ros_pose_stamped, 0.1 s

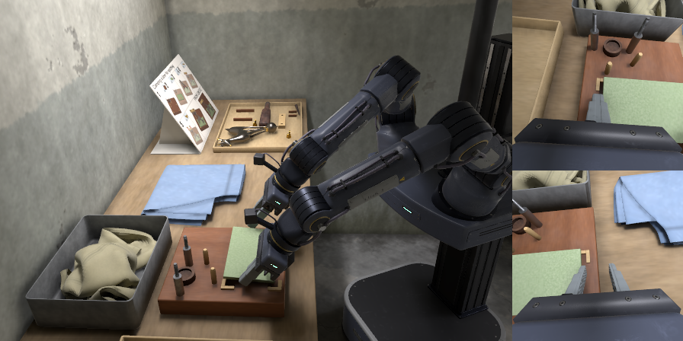R 640 40 76, 55 -26 -79, -42 -91 0, 41. L 730 242 76, 55 -25 -80, -41 -91 -1, 0. Base. Camera 920 924 731, -27 -83 -49, -94 34 -5
right_pose: {position: {x: 0.6396, y: 0.0397, z: 0.0761}, orientation: {x: 0.925, y: -0.202, z: 0.314, w: 0.071}}
right_gripper: {position: 0.0414}
left_pose: {position: {x: 0.7297, y: 0.2422, z: 0.0758}, orientation: {x: 0.926, y: -0.200, z: 0.313, w: 0.065}}
left_gripper: {position: 0.0000}
base: {forward: 0.0000, left: 0.0000, turn_left: 0.000}

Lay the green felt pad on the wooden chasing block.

right_pose: {position: {x: 0.6390, y: 0.0400, z: 0.0665}, orientation: {x: 0.924, y: -0.201, z: 0.318, w: 0.070}}
right_gripper: {position: 0.0418}
left_pose: {position: {x: 0.7284, y: 0.2411, z: 0.0651}, orientation: {x: 0.924, y: -0.197, z: 0.319, w: 0.068}}
